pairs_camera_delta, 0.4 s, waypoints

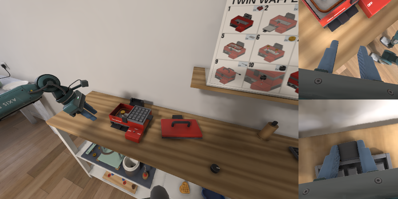R 789 282 473, 54 76 35, -29 56 -78, 32. L -262 72 528, 47 62 64, 32 55 -77, 36. Base. Head 4 36. Camera 523, 0 -81 -58

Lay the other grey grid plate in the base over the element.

R: position x=-17 y=-5 z=-10 rotation rx=-0.7 ry=-2.1 rz=+0.2 grip=-32 | base forward=+0 left=+0 turn_left=+0.0 | head pan=+0.0 tilt=+0.2
